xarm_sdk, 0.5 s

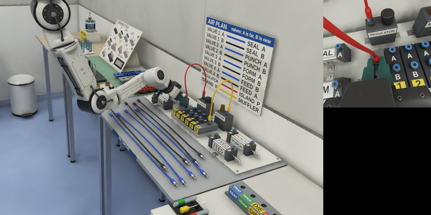R 940 -160 939, 68 -31 -67, -41 -91 1, 12. Base. Camera -377 -982 1615, 73 53 -42, 61 -79 5
arm.set_servo_cartesian([939.8, -160.1, 938.8, 178.9, -48.3, -23.4])
arm.set_gripper_position(105)
base.move(0.0, 0.0, 0.0)

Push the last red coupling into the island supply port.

arm.set_servo_cartesian([936.2, -158.5, 913.9, 179.1, -45.6, -23.5])
arm.set_gripper_position(2)
base.move(0.1, -0.1, 0.0)
